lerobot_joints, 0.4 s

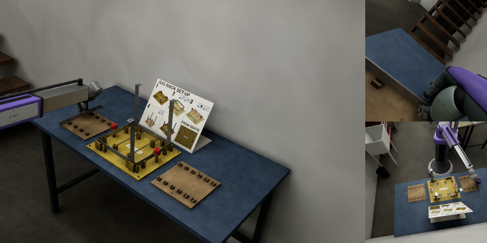R joints -35 79 308 38 -74 -86, 630 545 40, 0 0 -100, -37 93 0, 0, tips 15 41 122, 21 56 121, 4 54 124, -13 55 119, -27 54 107. Torso joints 698. Base. Camera 181 -1306 1105, 46 73 -50, 87 -49 9
{"j1.pos": -35.1, "j2.pos": 79.5, "j3.pos": 308.3, "j4.pos": 37.8, "j5.pos": -73.5, "j6.pos": -85.7, "grip.pos": 0, "thumb_x.pos": 15.2, "thumb_y.pos": 40.5, "thumb_z.pos": 122.0, "index_x.pos": 21.0, "index_y.pos": 55.6, "index_z.pos": 120.9, "middle_x.pos": 4.1, "middle_y.pos": 54.2, "middle_z.pos": 123.7, "ring_x.pos": -12.9, "ring_y.pos": 54.9, "ring_z.pos": 119.0, "little_x.pos": -27.1, "little_y.pos": 54.1, "little_z.pos": 107.0, "t1.pos": 697.5, "forward.pos": 0.0, "left.pos": 0.0, "turn_left.pos": 0.0}

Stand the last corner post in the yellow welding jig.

{"j1.pos": -35.9, "j2.pos": 83.9, "j3.pos": 251.6, "j4.pos": 27.4, "j5.pos": -68.7, "j6.pos": -77.9, "grip.pos": 0, "thumb_x.pos": 16.3, "thumb_y.pos": 52.7, "thumb_z.pos": 117.1, "index_x.pos": 21.1, "index_y.pos": 52.7, "index_z.pos": 120.4, "middle_x.pos": 4.5, "middle_y.pos": 47.8, "middle_z.pos": 120.8, "ring_x.pos": -11.8, "ring_y.pos": 54.4, "ring_z.pos": 118.8, "little_x.pos": -27.7, "little_y.pos": 53.5, "little_z.pos": 107.3, "t1.pos": 697.6, "forward.pos": 0.0, "left.pos": 0.0, "turn_left.pos": 0.0}
